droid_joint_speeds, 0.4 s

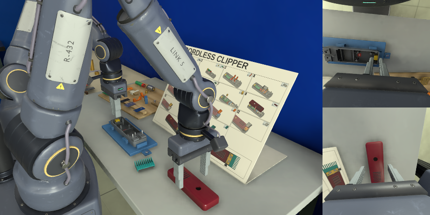R joints -13 18 -31 124 -17 36 88, 349 -299 40, 0 0 -100, -100 2 0, 68. L joints 10 32 43 124 -49 55 67, 336 94 60, 0 0 -100, 0 100 0, 16. Torso joints 533. Base. Camera 17 -665 469, 50 74 -44, 82 -57 -3

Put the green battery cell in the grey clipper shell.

[0.00, 0.00, 0.00, 0.00, 0.00, 0.00, 0.00, 0.38, 0.37, -0.16, 0.19, -0.24, 0.17, 0.25, -0.87, 0.73, 0.000, 0.000, 0.000, 0.000]
